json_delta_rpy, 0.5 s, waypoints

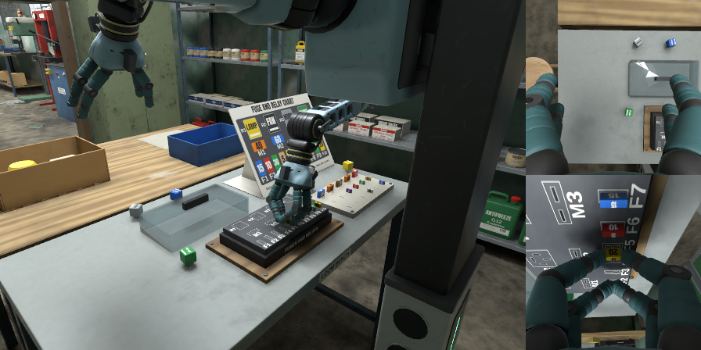R 220 31 82, -4 38 -93, -100 -2 4, 11, tips 18 -13 129, 19 14 130, -19 4 127, -19 -5 127. L 436 295 368, 45 0 -89, 0 -100 0, 112, tips 19 66 131, 19 -66 131, -19 -66 131, -19 66 131. Base. Camera -220 600 491, 62 -69 -38, -74 -67 0

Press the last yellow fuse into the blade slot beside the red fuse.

{"right": {"position": {"x": 0.2, "y": -0.7, "z": -6.6}, "grip": 0.00, "thumb": {"thumb_x": 0.1, "thumb_y": 28.0, "thumb_z": -16.5}, "index": {"index_x": 0.0, "index_y": -44.4, "index_z": -39.4}, "middle": {"middle_x": 0.0, "middle_y": -35.0, "middle_z": -32.0}, "ring": {"ring_x": 0.0, "ring_y": 35.0, "ring_z": -31.5}}, "left": {"position": {"x": 0.3, "y": 0.1, "z": -0.1}}, "base": {"forward": -0.1, "left": -0.1, "turn_left": 0.0}}
